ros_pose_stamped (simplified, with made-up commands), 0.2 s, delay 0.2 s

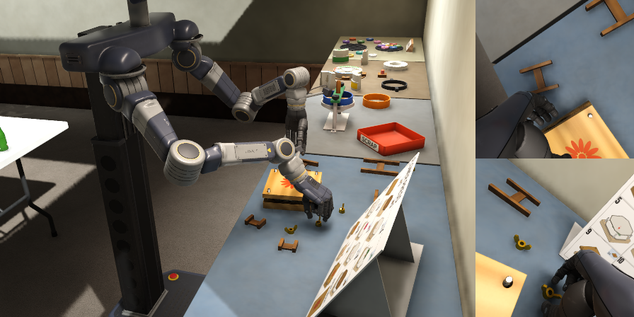R 618 -118 879, -1 1 -100, 100 -7 -1, 17, tips 15 24 124, 15 69 125, 6 43 74, -10 40 66, -21 39 59. L 517 119 986, 11 -67 -73, 9 -73 68, 60, tips 15 -9 125, 21 -84 125, 4 -84 125, -12 -84 122, -27 -87 109. Base. Camera 800 -1313 1658, -30 85 -44, 95 31 -5
right_pose: {position: {x: 0.6181, y: -0.1182, z: 0.8789}, orientation: {x: -0.733, y: -0.680, z: 0.000, w: 0.007}}
right_gripper: {position: 0.0172}
right_thumb: {thumb_x: 0.0154, thumb_y: 0.0241, thumb_z: 0.1240}
right_index: {index_x: 0.0149, index_y: 0.0694, index_z: 0.1253}
right_middle: {middle_x: 0.0063, middle_y: 0.0434, middle_z: 0.0741}
right_ring: {ring_x: -0.0097, ring_y: 0.0403, ring_z: 0.0662}
right_little: {little_x: -0.0214, little_y: 0.0391, little_z: 0.0592}
left_pose: {position: {x: 0.5166, y: 0.1191, z: 0.9862}, orientation: {x: 0.929, y: 0.062, z: 0.037, w: 0.364}}
left_gripper: {position: 0.0602}
left_thumb: {thumb_x: 0.0150, thumb_y: -0.0090, thumb_z: 0.1245}
left_index: {index_x: 0.0213, index_y: -0.0842, index_z: 0.1254}
left_middle: {middle_x: 0.0040, middle_y: -0.0841, middle_z: 0.1254}
left_ring: {ring_x: -0.0120, ring_y: -0.0844, ring_z: 0.1217}
left_little: {little_x: -0.0274, little_y: -0.0869, little_z: 0.1093}
base: {forward: 0.0000, left: 0.0000, turn_left: 0.000}

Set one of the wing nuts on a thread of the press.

right_pose: {position: {x: 0.6224, y: -0.1217, z: 0.8636}, orientation: {x: -0.733, y: -0.680, z: -0.001, w: 0.006}}
right_gripper: {position: 0.0170}
right_thumb: {thumb_x: 0.0159, thumb_y: 0.0247, thumb_z: 0.1244}
right_index: {index_x: 0.0146, index_y: 0.0696, index_z: 0.1252}
right_middle: {middle_x: 0.0062, middle_y: 0.0438, middle_z: 0.0742}
right_ring: {ring_x: -0.0102, ring_y: 0.0403, ring_z: 0.0661}
right_little: {little_x: -0.0213, little_y: 0.0391, little_z: 0.0591}
left_pose: {position: {x: 0.5168, y: 0.1192, z: 0.9860}, orientation: {x: 0.929, y: 0.062, z: 0.036, w: 0.364}}
left_gripper: {position: 0.0600}
left_thumb: {thumb_x: 0.0149, thumb_y: -0.0086, thumb_z: 0.1245}
left_index: {index_x: 0.0213, index_y: -0.0844, index_z: 0.1254}
left_middle: {middle_x: 0.0039, middle_y: -0.0848, middle_z: 0.1254}
left_ring: {ring_x: -0.0120, ring_y: -0.0845, ring_z: 0.1217}
left_little: {little_x: -0.0274, little_y: -0.0867, little_z: 0.1093}
